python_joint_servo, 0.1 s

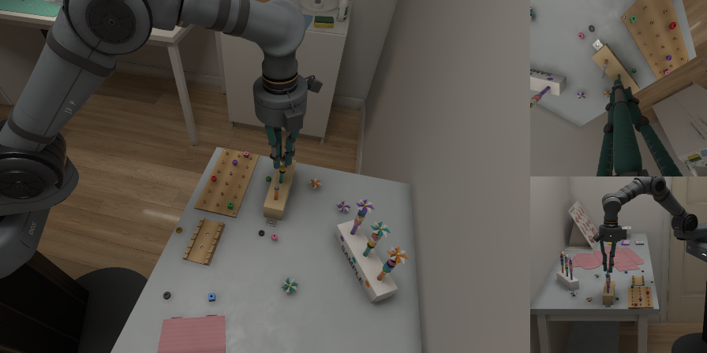R joints -2 -8 38 76 -22 74 100, 661 81 139, 6 0 -100, -94 34 -6, 17. Torso joints 692. Base. Camera 536 -385 647, 12 63 -77, 99 -17 1
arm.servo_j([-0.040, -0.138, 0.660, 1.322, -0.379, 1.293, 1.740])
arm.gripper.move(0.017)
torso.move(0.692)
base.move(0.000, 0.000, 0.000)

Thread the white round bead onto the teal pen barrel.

arm.servo_j([-0.038, -0.140, 0.670, 1.360, -0.357, 1.229, 1.761])
arm.gripper.move(0.011)
